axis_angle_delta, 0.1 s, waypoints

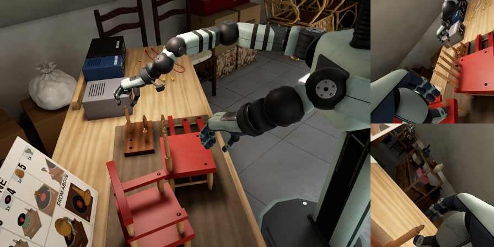R 746 -248 170, 35 0 -93, 93 -5 35, 34, tips 13 16 104, 20 62 106, 6 62 105, -9 34 55. L 520 187 285, 15 -14 -98, -70 68 -21, 20, tips 13 -23 105, 18 -56 106, 4 -56 105, -10 -56 102. Base. Camera 663 666 714, -11 -80 -59, -98 18 -6

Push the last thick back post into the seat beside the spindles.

right position: -0.2 0.1 -2.4; gripper: 2.5; thumb: 0.0 0.5 0.0; index: 0.0 -0.6 0.0; middle: 0.0 -0.5 0.0; ring: 0.0 0.0 0.0
left position: 0.0 0.0 0.0; gripper: 1.9; thumb: 0.0 0.0 0.0; index: 0.0 0.0 0.0; middle: 0.0 -0.1 0.0; ring: 0.0 0.0 0.0
base: 0.0 0.0 0.0
